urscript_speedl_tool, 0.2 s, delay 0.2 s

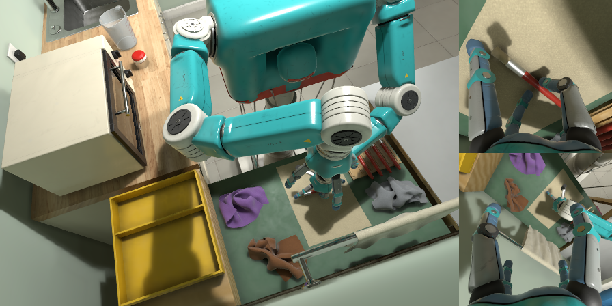R 121 565 233, 0 100 0, 97 0 25, 126, tips 0 -73 123, 72 0 123, 0 72 123, -72 0 123. L 198 1003 352, 1 100 0, -28 1 96, 19, tips 0 17 123, 91 0 113, 0 -15 123, -91 0 113. Base. Camera 1773, -12 88 46, 99 14 0

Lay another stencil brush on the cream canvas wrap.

speedl(in_tool([0.000, 0.000, 0.000, 0.00, 0.00, 0.00]), a=5) # right
rq_move(0) # right
set_thumb([0.000, 0.000, 0.000]) # right
set_index([0.000, 0.000, 0.000]) # right
set_middle([0.000, 0.000, 0.000]) # right
set_ring([0.000, 0.000, 0.000]) # right
speedl(in_tool([-0.001, 0.001, -0.023, 0.00, 0.00, 0.00]), a=5) # left
rq_move(217) # left
set_thumb([0.000, 0.000, 0.000]) # left
set_index([0.000, 0.000, 0.000]) # left
set_middle([0.000, 0.000, 0.000]) # left
set_ring([0.000, 0.000, 0.000]) # left
set_base([0.000, 0.000, 0.00])
